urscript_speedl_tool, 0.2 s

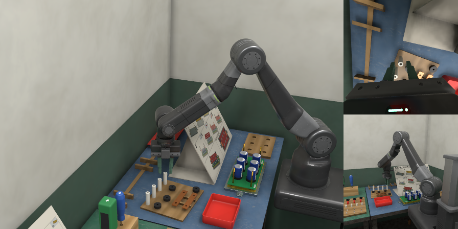R -10 914 1407, 0 100 0, 100 0 1, 30. Base. Camera 1766, 1 43 90, 100 -2 0

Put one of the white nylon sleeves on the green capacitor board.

speedl(in_tool([0.002, 0.002, 0.055, 0.00, 0.00, 0.00]), a=5)
rq_move(184)
set_base([0.000, 0.000, 0.00])
